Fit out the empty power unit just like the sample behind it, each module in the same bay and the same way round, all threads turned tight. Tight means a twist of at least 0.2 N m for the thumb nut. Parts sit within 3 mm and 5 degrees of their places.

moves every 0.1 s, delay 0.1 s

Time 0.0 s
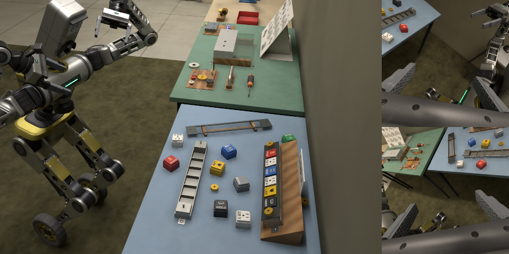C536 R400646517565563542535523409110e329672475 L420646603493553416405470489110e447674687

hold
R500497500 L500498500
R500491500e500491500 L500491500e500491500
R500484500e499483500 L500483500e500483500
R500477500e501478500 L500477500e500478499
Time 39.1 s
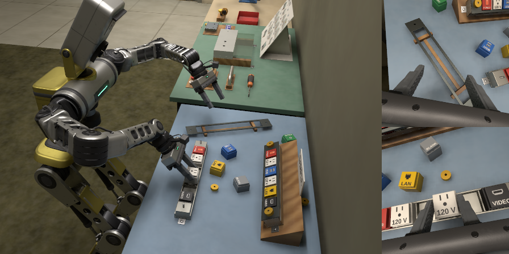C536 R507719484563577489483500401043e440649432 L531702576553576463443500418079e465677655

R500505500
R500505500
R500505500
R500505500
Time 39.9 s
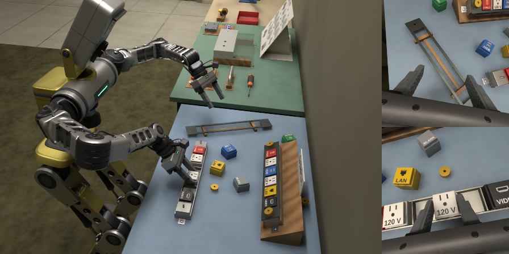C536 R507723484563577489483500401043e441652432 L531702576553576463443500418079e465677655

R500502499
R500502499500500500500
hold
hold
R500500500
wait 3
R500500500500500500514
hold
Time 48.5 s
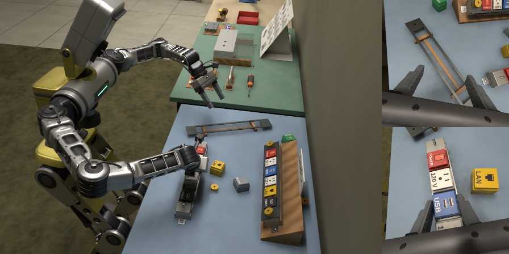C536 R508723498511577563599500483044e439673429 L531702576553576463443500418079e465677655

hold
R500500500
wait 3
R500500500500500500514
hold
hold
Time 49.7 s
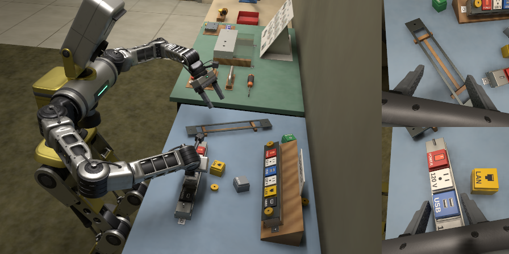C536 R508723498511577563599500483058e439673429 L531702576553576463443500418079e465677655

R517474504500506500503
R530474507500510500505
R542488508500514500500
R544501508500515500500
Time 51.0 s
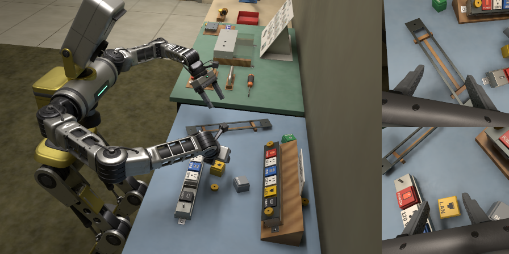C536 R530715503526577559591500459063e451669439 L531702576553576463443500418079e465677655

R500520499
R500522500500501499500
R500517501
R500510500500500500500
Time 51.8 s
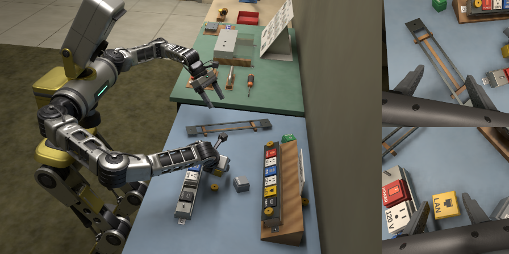C536 R530725503527576559591500458063e451674440 L531702576553576463443500418079e465677655

hold
hold
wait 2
R500494500
R499486499
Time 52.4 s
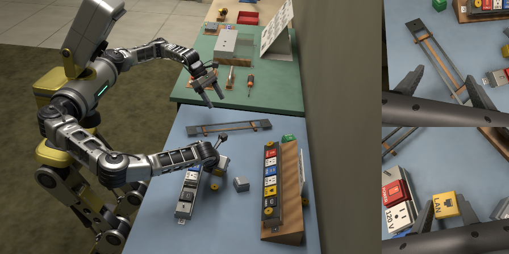C536 R530725503527576559591500458043e451674440 L531702576553576463443500418079e465677655

R495474494500499500500e495483493
R488467488500497500500
R476473475500493500500
R466482465500490500500
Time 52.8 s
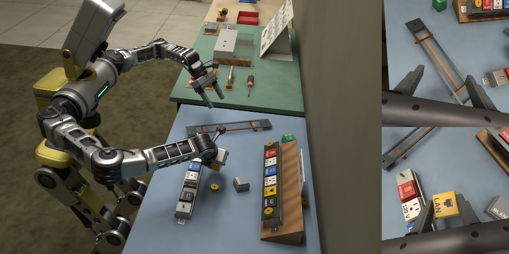C536 R526713499525576559592500461043e448668437 L531702576553576463443500418079e465678655

R460489458500489500500
R460492458500488500500
R463498463501489501500
R470503469501491501500
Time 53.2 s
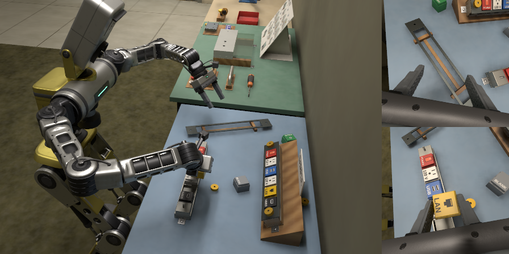C536 R510709481516576563597499477043e434667425 L531702576553576463443500418079e465678655

R482509482500495500500
R494511493
R499508499
R500504500
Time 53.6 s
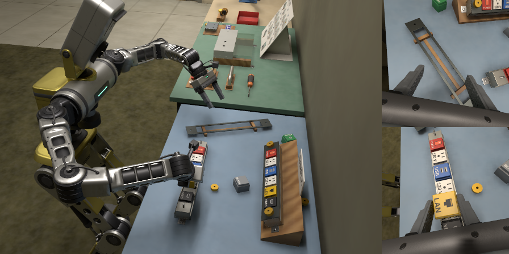C536 R504712474512576564598499483043e427669421 L531702576553577463443500418079e465678655

R500501500
hold
hold
R501502499
R501504499
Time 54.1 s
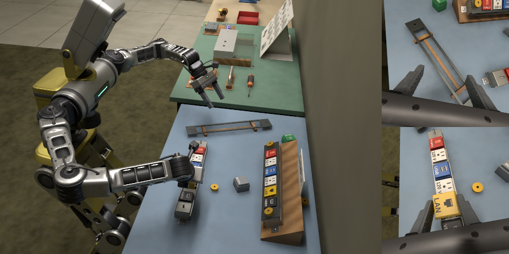C536 R504713474512576564598499482043e427670421 L531702576553577463443500418079e465678655

R501505500
R500505500
R500505500
R500505500
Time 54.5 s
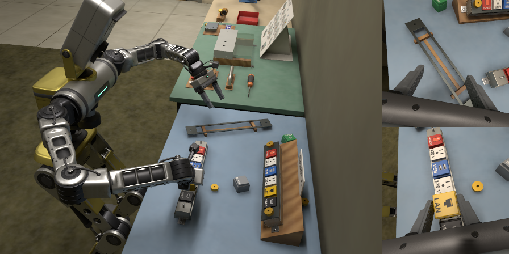C536 R504715474512576564598499483043e428670421 L531702576553576463443500418079e465678655

R500505500
R500505500
R500505500
R500505500
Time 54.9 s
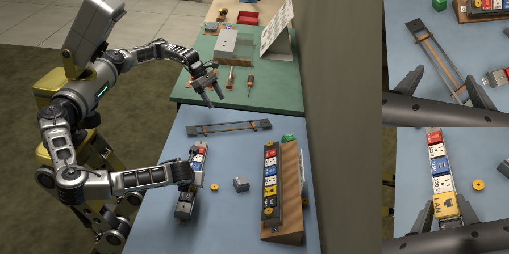C536 R504717474512576564598499482043e428671421 L531702576553576463443500418079e465678655

R500505500
R500505500e500498500
R500505500
R500505500
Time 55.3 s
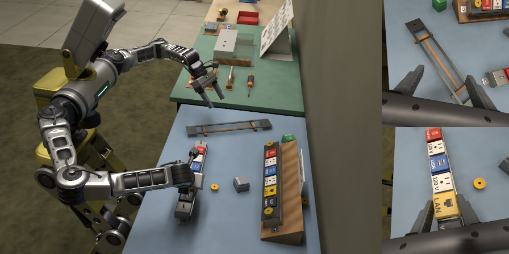C536 R504719474512576564598499482043e428672421 L531702576553576463443500418079e465678655

R500505500
R500505500
R500505500
R500505500
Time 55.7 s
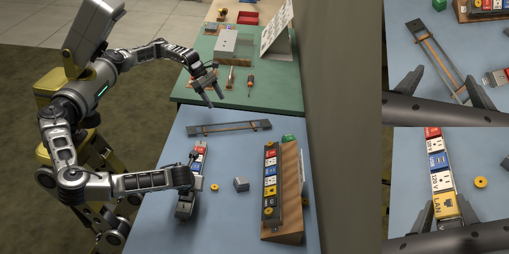C536 R504722474512576564598499483043e428672422 L531702576553577463443500418079e465678655

R500505500
R500505500
hold
hold
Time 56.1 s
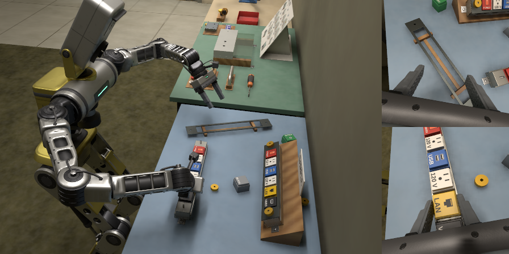C536 R504723474512576564598499483043e428673422 L531702576553576463443500418079e465678655

R500502500500500500514
hold
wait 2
R500499500 L501500500500499500500
R500494499 L504501498500494500500
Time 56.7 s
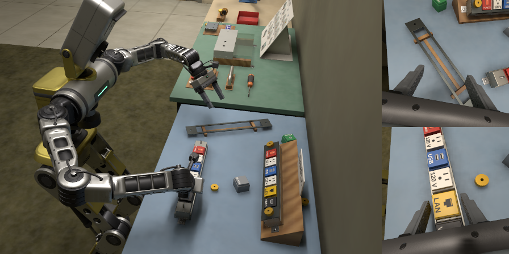C536 R504724474512576564598500483057e428673422 L531702576553577463443500418079e465678655

R502486498500502500500 L509502496500487500500
R510476494500509500497 L516504492500476500500
R518470489500518500500 L523506490501466500500
R528470483500528500496 L526507489501462500500
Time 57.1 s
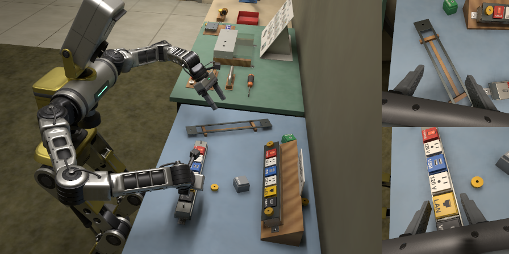C536 R506718473515576563597500477054e427671421 L535703574559577475461500408079e471680650

R533473478500535501492 L524506489500463500500
R532477478500535501500 L517504492500471499500
R528480480500530500500 L509503495500482499500
R520486486500522500500e503487502 L504501498500492500500
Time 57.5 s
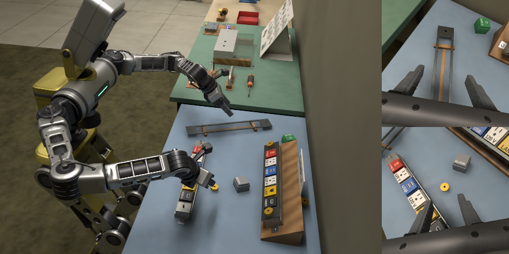C536 R519706464541577549576500435046e426665420 L545706570564577508512500401079e485684630

R512491492500514500500e500489501
R505496497 L500500500500500500500
hold
hold
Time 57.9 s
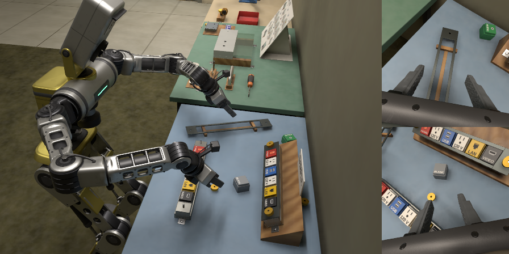C536 R525702460552577538560500420046e427661421 L546706569563577513519500402079e486684627

R500500500
L500501500
L500506500
L500512500
L500523500
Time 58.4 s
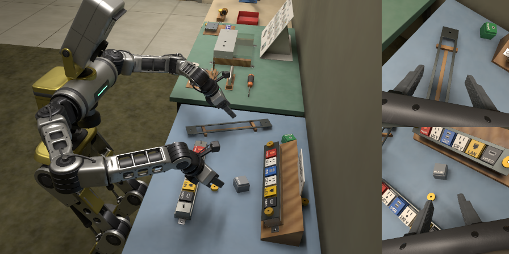C536 R525702460551577538560500420046e427661421 L546708569563577512519500402079e486684627

L500534500
L500538501
L500536500
L500527500
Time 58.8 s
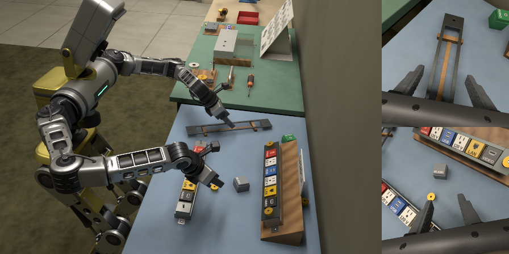C536 R525702460551577538560500420046e427661421 L546722570563577512519500402079e484690628

L500517500
L500507500
hold
hold
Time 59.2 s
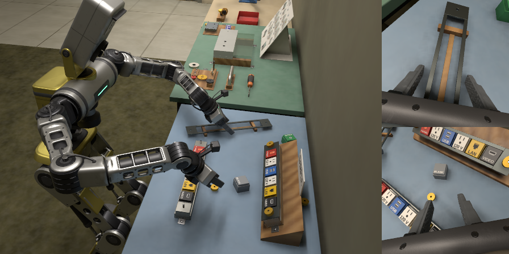C536 R525702460551577538560500420046e427661421 L546728569563577512519500402079e482693628

L499500500500500500460
L500500500500500500460
L500500500500500500466
L500500500
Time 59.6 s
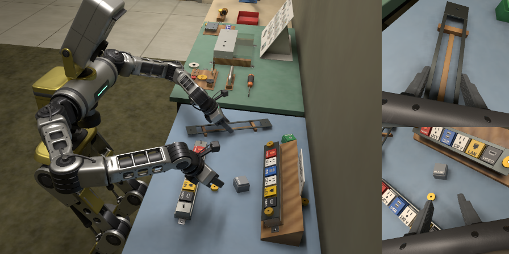C536 R525702460551577538560500420046e427661421 L546728569563577512519500402057e482693628

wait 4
L500493500
L500483499
L498468495500503500500
L495459487500509500500e507481499
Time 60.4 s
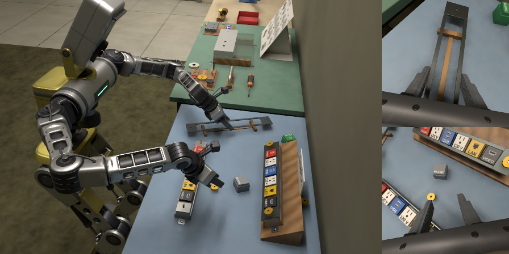C536 R525702460551577538560500420046e427661421 L546723569563577512519500402057e483692628

L488462470500520500500
L480473453500531500500
L474487441500539500500
L471498437500543500500
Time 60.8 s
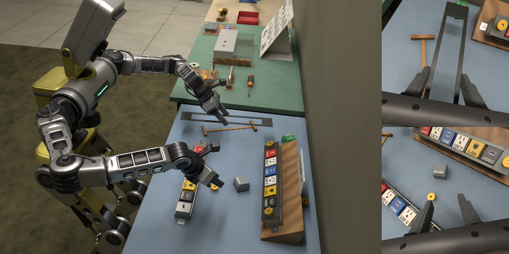C536 R525702460551577538560500420046e427661421 L539709553563577489483500401057e486685627

L469503436500543500500
L468503436499543500500
L467503437499544500500
L467503438499544500500
